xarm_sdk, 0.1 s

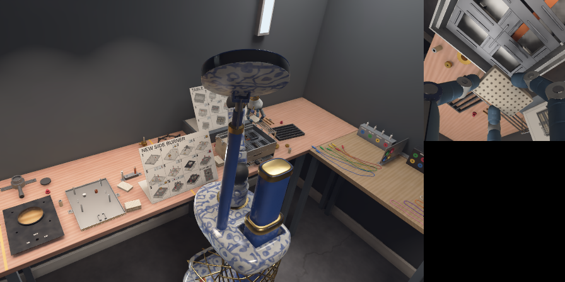R 420 -428 213, -7 -24 -97, 98 17 -11, 47, tips 0 -30 145, 28 16 146, -29 16 146. Base. Camera -814 814 1202, 66 -49 -57, -55 -83 8
arm.set_servo_cartesian([420.3, -428.2, 212.8, -173.5, 13.0, 101.5])
arm.set_gripper_position(283)
arm.move_thumb(0.0, -29.5, 145.5)
arm.move_index(28.4, 16.2, 146.0)
arm.move_middle(-28.5, 16.2, 146.0)
base.move(0.0, 0.0, 0.0)

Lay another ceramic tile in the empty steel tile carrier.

arm.set_servo_cartesian([419.3, -432.3, 178.6, -173.1, 13.5, 101.6])
arm.set_gripper_position(193)
arm.move_thumb(0.0, -24.5, 144.5)
arm.move_index(17.6, 11.6, 142.9)
arm.move_middle(-19.3, 12.6, 143.6)
base.move(0.0, -0.1, 0.0)
